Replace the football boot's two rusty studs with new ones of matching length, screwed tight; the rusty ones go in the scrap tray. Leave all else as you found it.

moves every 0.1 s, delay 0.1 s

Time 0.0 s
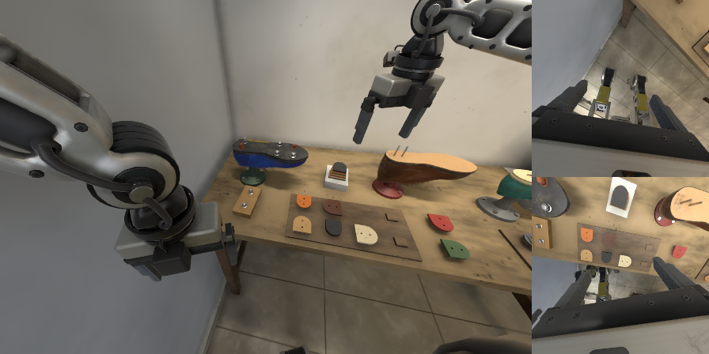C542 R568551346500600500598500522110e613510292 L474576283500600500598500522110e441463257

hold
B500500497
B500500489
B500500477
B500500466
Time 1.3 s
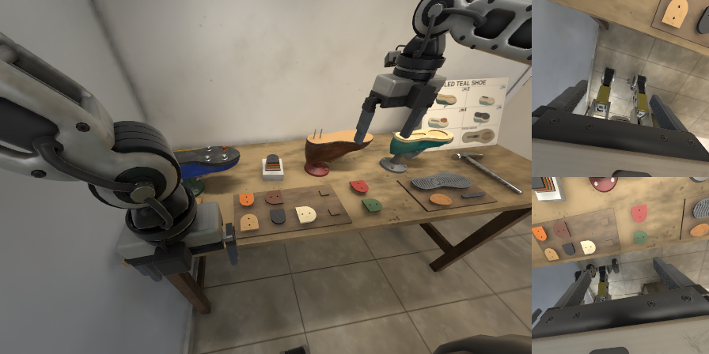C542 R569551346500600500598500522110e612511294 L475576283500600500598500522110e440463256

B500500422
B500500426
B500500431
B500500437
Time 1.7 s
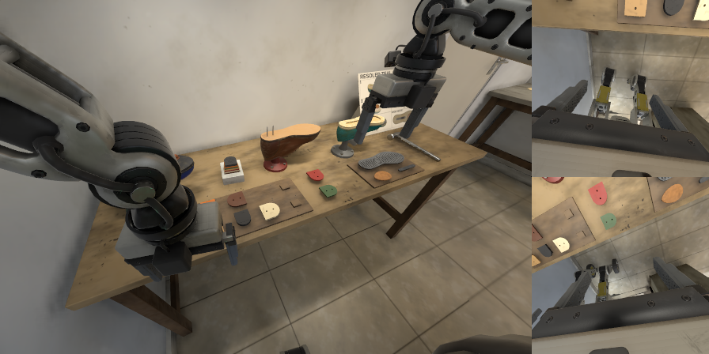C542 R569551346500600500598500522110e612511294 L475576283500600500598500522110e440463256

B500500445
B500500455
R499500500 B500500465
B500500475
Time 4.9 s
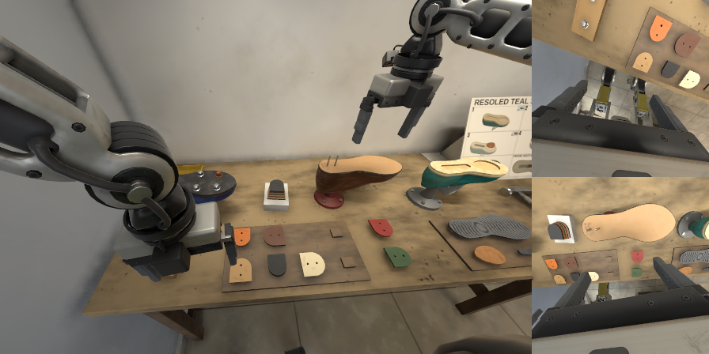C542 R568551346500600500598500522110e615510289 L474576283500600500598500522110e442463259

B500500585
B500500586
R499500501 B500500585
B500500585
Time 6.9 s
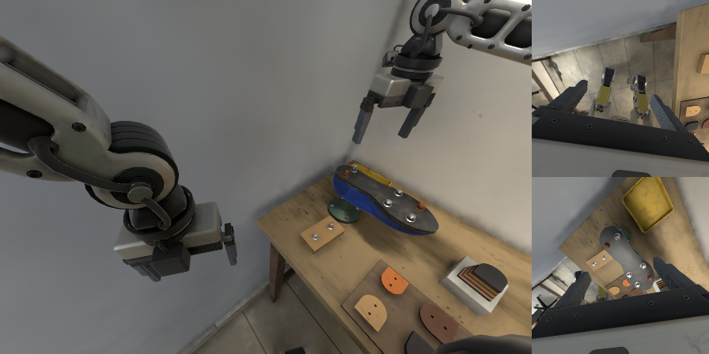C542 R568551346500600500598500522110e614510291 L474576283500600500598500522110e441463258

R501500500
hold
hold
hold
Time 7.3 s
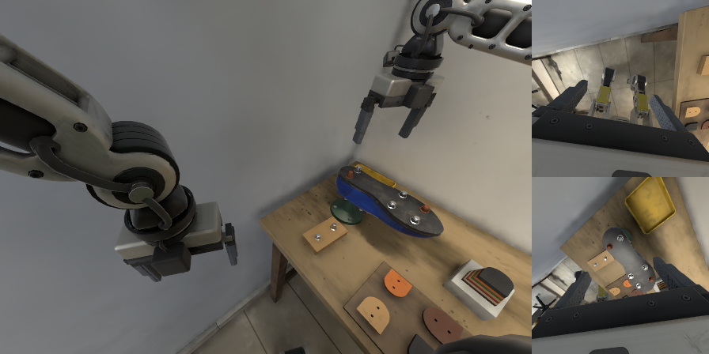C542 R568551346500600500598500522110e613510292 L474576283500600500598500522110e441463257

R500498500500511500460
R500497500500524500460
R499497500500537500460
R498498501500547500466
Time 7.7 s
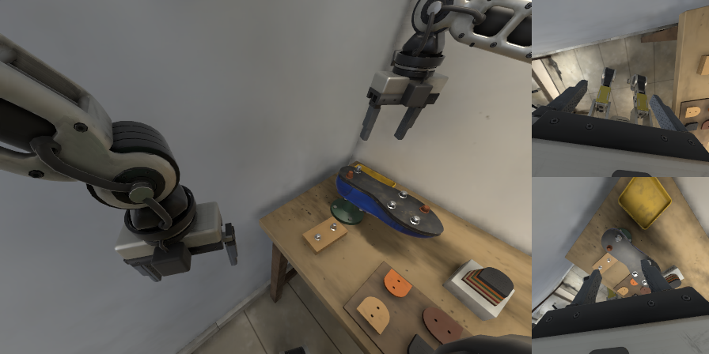C542 R568550346500600500600500498057e613510292 L474576283500600500598500522110e441463257

R497501501500552500500e497495502
R496504501500554500500
R496506501500554500500
R496508501500553500500
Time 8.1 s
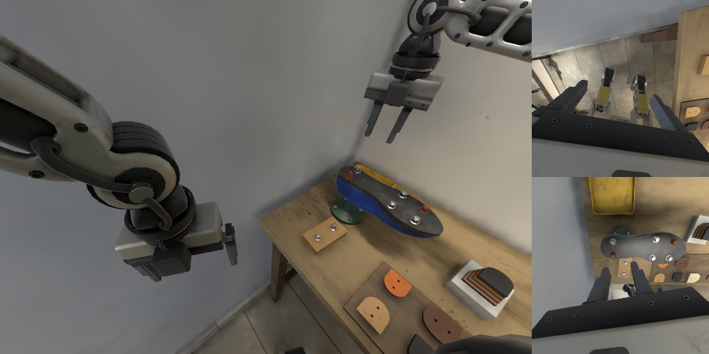C542 R567551346500600500571500429036e613509292 L474576283500600500598500522110e441463257

R497509501500553500500e498497501
R497510501500553500500
R496510501500553500500
R496511501500554500500
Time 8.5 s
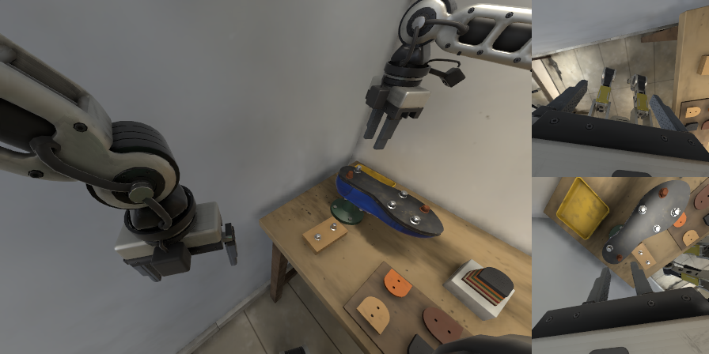C542 R565555347500600500500500400036e612508293 L474576283500600500598500522110e441463257

R496512501500554500500
R496513501500553500500e499499501
R496513501500553500500e498499502
R496512501500553499500e498499502
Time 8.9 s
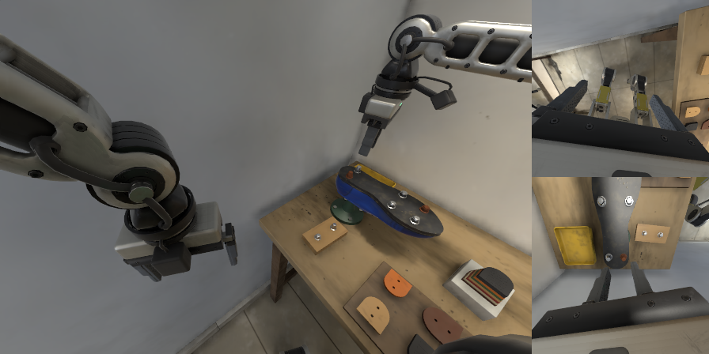C542 R564560347500600500429499430036e611509294 L474576283500600500598500522110e441463257

R496512501500554499500e498500502
R496511501501554500500e498499502
R497510501501553500500e499499501
R497509501500553500500e498499502
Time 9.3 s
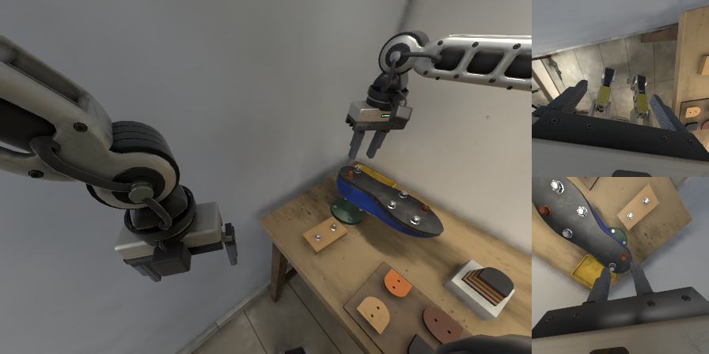C542 R562565348500600500400500502036e610509294 L474576283500600500598500522110e441463257

R498509500500553500500e498500502
R498508500500554500500e499500501
R498507500500554500500e499500501
R498506501500553500500e498498501
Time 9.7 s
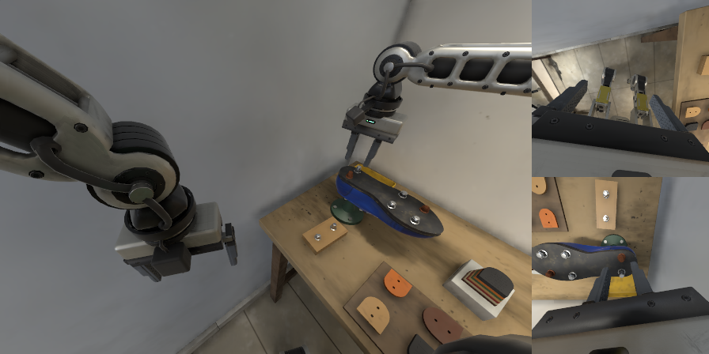C542 R561569348500600500431500572036e610509295 L474576283500600500598500522110e441463257

R499506501500553500500e498497501
R499505501500552500500
R499504500500543500500
R500503500500531499500
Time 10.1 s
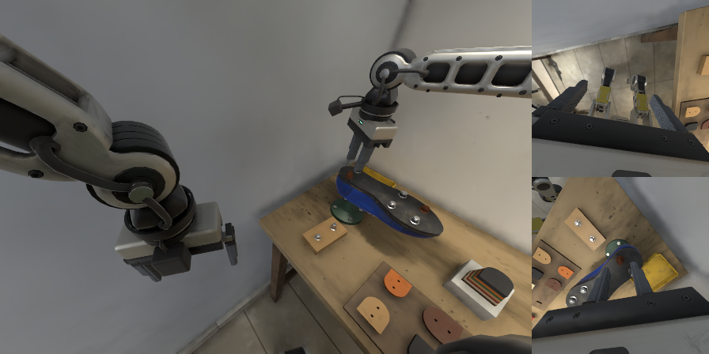C542 R560571348500600500500500600036e609508296 L474576283500600500598500522110e441463257

R500501500500516500500
R500500500500505500500
R500500500
hold
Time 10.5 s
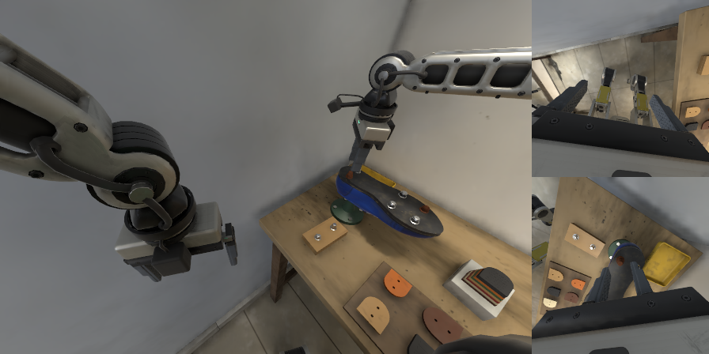C542 R560572348500600500521500598036e609508296 L474576283500600500598500522110e441463257

R500501500500502500488
R500506500500511500500
R500512500500519500500
R499516500500514500500
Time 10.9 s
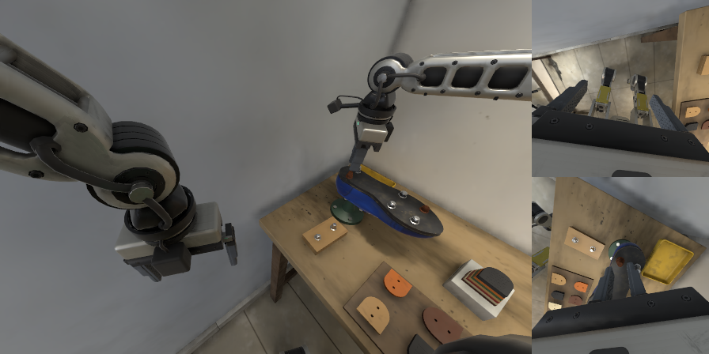C542 R560573348500600500531500595024e609508296 L474576283500600500598500522110e441463257

R500517499500505500500
R500515499
R500511500500500500476
hold
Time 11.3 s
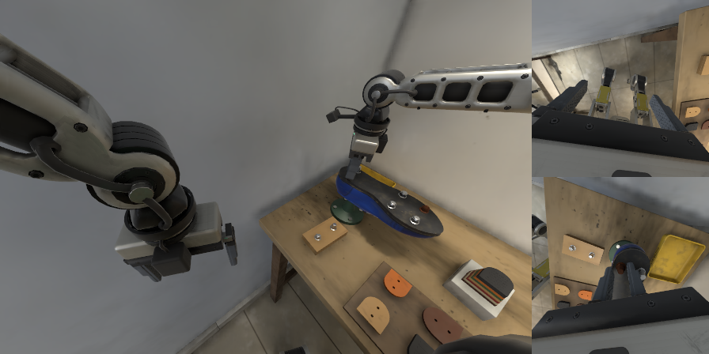C542 R560580348500600500540500592013e609510297 L474576283500600500598500522110e441463257

R500504500
hold
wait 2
R500504500500475500500e500500500
R500504500500450500500e500501500
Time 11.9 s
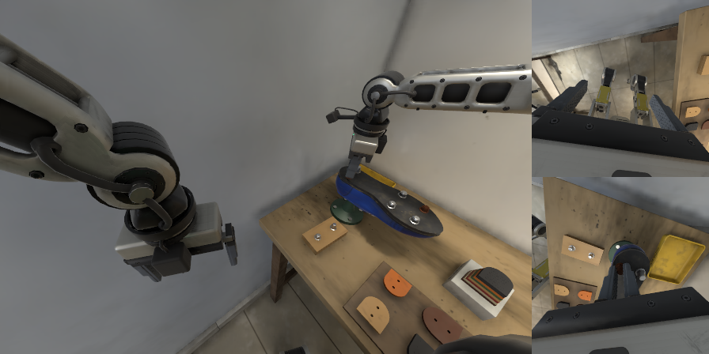C542 R560580348500600500536500593012e609510297 L474576283500600500598500522110e441463258

R500504500500440500500e501503500
R500504500499439500500e501503500
R500504500499439500500
R500504500500439500500
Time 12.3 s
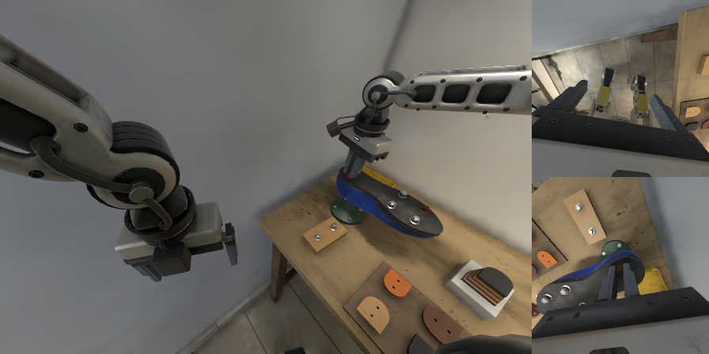C542 R560580348500600500452500588012e609511297 L474576283500600500598500522110e441463258

R500504500500439500500
R500504501499438500500
R499504501499438500500e500503501
R499504501500439501500
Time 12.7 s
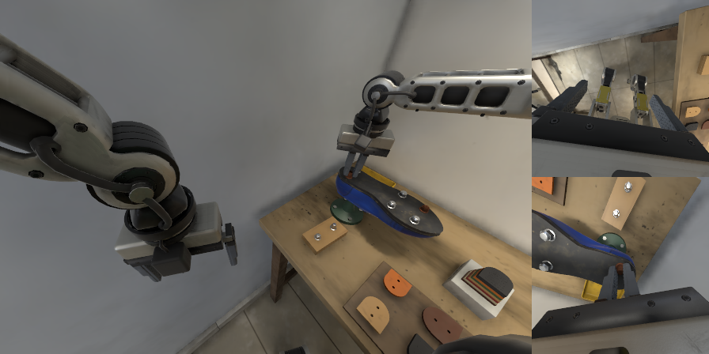C542 R560580348500600500402500518012e609513297 L474576283500600500598500522110e441463258

R499504501500439501500e500501500
R499504501500438500500e500500500
R499504501500438500500
R499504501499439501500
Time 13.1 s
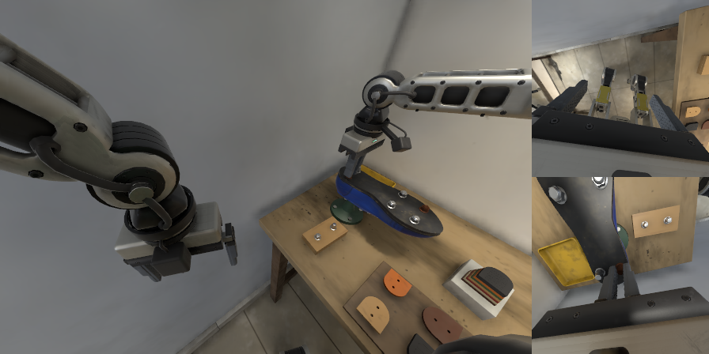C542 R560580348501600500424501435012e609513297 L474576283500600500598500522110e441463258

R499504500499439501500
R499504500500439500500
R499504500500438500500e500501500
R499504500499438501500e499500501
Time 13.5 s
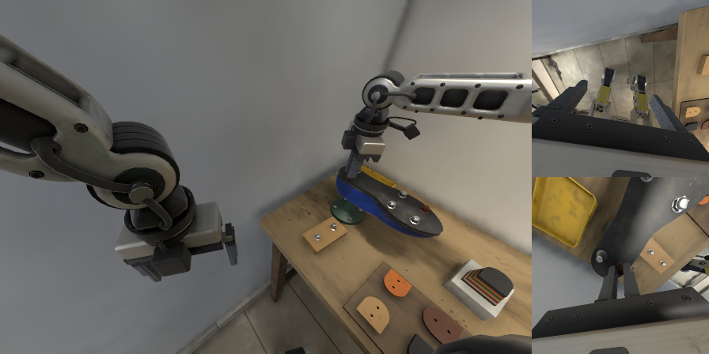C542 R560580348501600501503501400012e610515297 L474576283500600500598500522110e441463258

R499504500499439500500e500503501
R499504500499439500500e500504501
R499504500499439500500e500501500
R499504500499438500500
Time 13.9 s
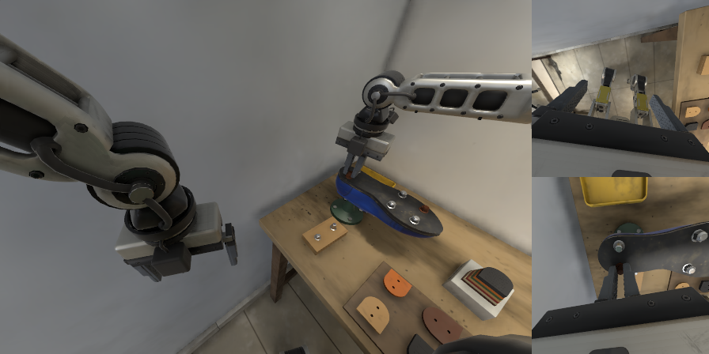C542 R560580348500600501580500440012e610515297 L474576283500600500598500522110e441463258

R499504500499438500500
R499504500499442500500
R499504500499460500500
R500504500499480500500
